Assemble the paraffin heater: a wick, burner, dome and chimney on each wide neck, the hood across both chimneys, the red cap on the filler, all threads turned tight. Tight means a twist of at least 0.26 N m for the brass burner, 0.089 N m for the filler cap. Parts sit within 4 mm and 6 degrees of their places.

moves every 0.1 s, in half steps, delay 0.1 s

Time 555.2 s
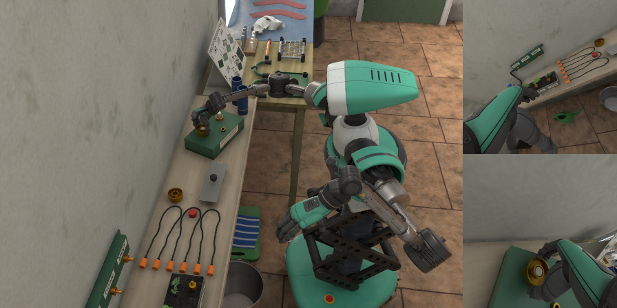C542 R467808639501600501445500584052t514509624i525576625m506576625r490543556l478542551e550774665 L547747446500600500599500510096t515512623i521394624m504394625r487393622l472396602e631756434

R504502497502564500500e461470460
R504504497502566498500e460426464
R504504499502572498500e463412460
R504502499500570500500e466426453
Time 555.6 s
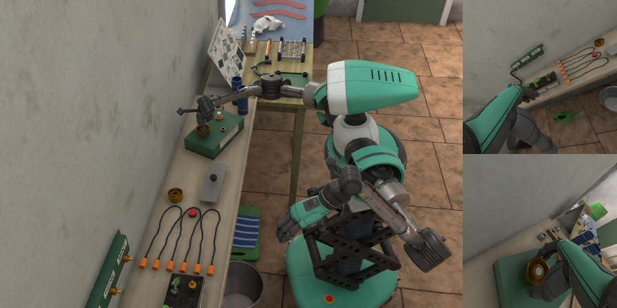C542 R468808639501600501492499600052t515509624i525576625m506576625r490543556l478542551e542767657 L547747446500600500599500510096t515512623i521394624m504394625r487393622l472396602e631756434

R502502500500544500500
R502502500
hold
hold
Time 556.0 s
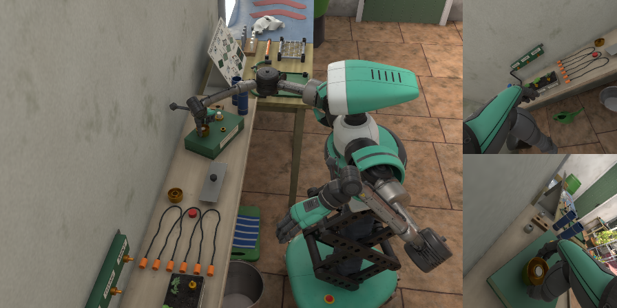C542 R468808639502600500525499597052t515509624i525576625m506576625r490543556l478542551e538758650 L547747446500600500599500510096t515512623i521394624m504394625r487393622l472396602e631756434

Rt501518499i498491499m500490497e500490500
R500500500t500506500i499497500m500496499
R500500500502498500500t500499500i500501500m500501500
R500500500500490500500t500499500i500501500m500501500
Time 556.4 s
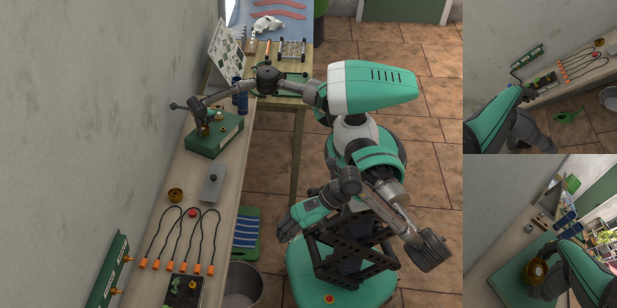C542 R468808639502600500525499597053t516508624i524576626m506576625r490543556l478542551e537757650 L547747446500600500599500510096t515512623i521394624m504394625r487393622l472396602e631756434

R500500500500452498500t500498500i500502500m500502500
R498498500500414498500t500498500i500502500m500502500e540482560
R498498498500394500500t499495500i500507500m500507500r500499501l500499501
R498500498500390500500t499494500i500510500m500511500r500499502
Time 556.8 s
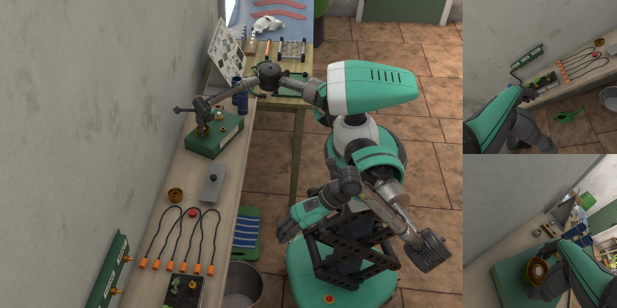C542 R468808639502600501491499600058t516505624i524579626m506579626r490543556l478542551e542755657 L547747446500600500599500510096t515512623i521394624m504394625r487393622l472396602e631756434

R500502498500390500500t499497500m500508500r500498506l501498505
R497500496498392500500t500502500r500499504l501499504
R499500496498392500500t500504500i499501500r500499507l501498504e570502555
R500498498498392500500t500504500r500499505l501499505
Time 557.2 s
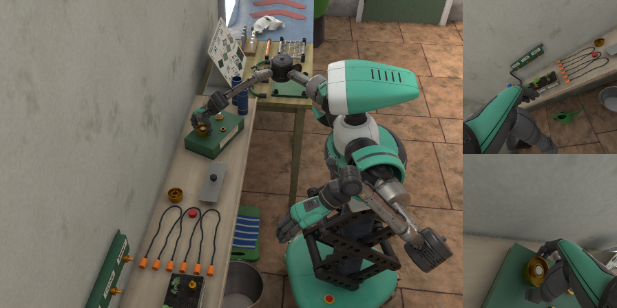C542 R467808638501600502416499554071t515502624i524588626m506588626r490541561l478540555e559755675 L547747446500600500599500510096t515512623i521394624m504394625r487393622l472396602e631756434

R500498498498396500500
R500500498498402500500r500500502
R500500498498406500500
R500500500498410500500
